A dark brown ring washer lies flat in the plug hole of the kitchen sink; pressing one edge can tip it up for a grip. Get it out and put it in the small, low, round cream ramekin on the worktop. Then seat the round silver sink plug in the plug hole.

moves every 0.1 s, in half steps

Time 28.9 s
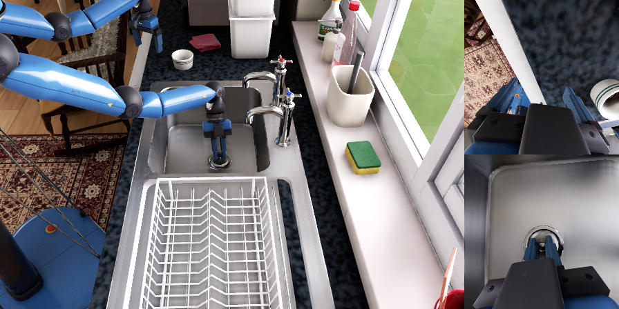C545 R492744494509587451402500482019e421670479 L419700605500600501588500452094e351654560

hold
hold
hold
hold
R493496496500502500517
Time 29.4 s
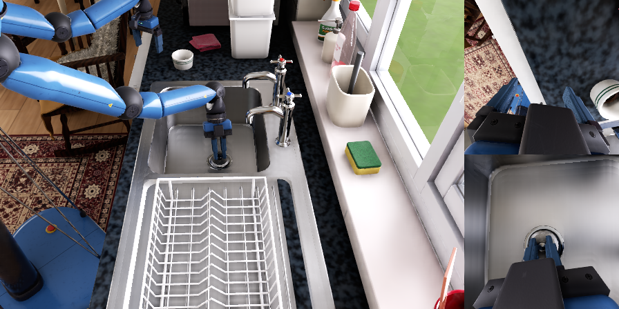C545 R492744494509587451402500482019e421670479 L419700605500600500588500452094e351654560

hold
hold
hold
hold
hold
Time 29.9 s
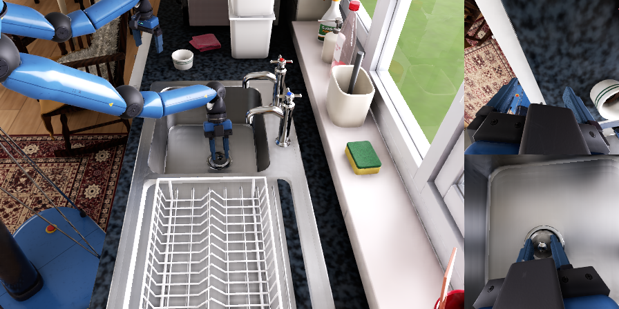C545 R492744494508587451401500483036e422670479 L419700605500600500588500452094e351654560

hold
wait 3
R492480500
R492462507500498498500
R492446510500496498500
R493436513500492500500
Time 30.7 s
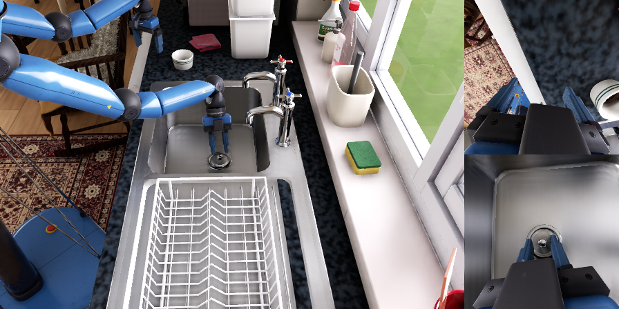C545 R492737496510587451402500481036e419672478 L419700605500600500588500452094e351654560

R496428518500480500500
R498422518500472500500
R496424518498470500500
R498426518498470500500
R497434516498472500500
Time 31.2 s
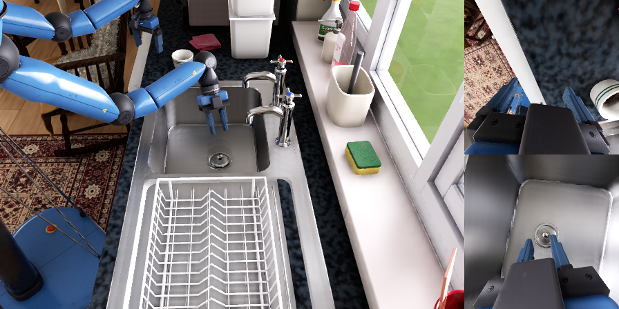C545 R492717501521587455409501458036e414676478 L419700605500600500588500452094e351654560

R497442516498476500500
R497450514500478500500
R498458510500482500500
R497476505
hold
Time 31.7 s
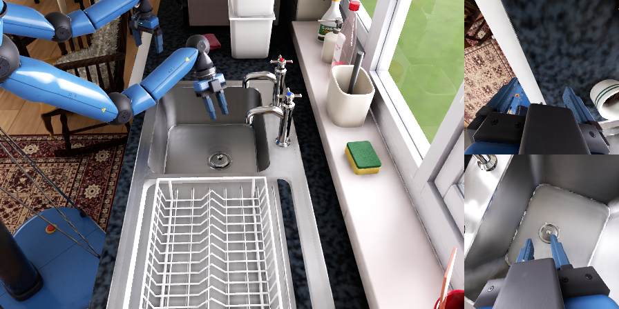C545 R492704504529587460418501443036e413676479 L419700605500600500588500452094e351654560

hold
hold
hold
hold
hold
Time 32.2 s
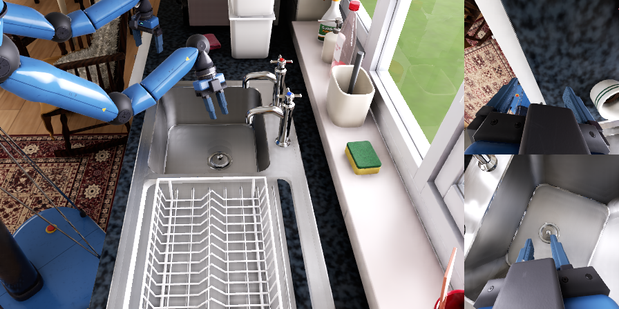C545 R492704504529587459418501443036e413676479 L419700605500600500588500452094e351654560

hold
hold
hold
hold
hold
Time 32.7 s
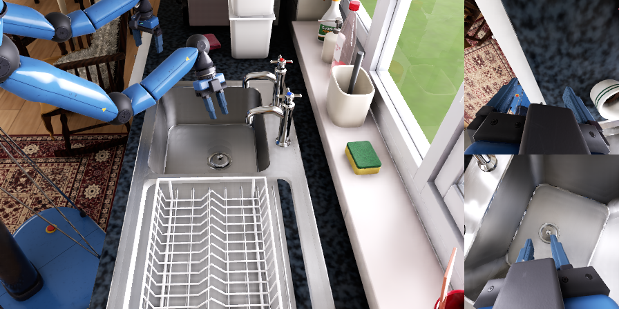C545 R492704504529587459418501443036e413676479 L419700605500600500588500452094e351654560

done
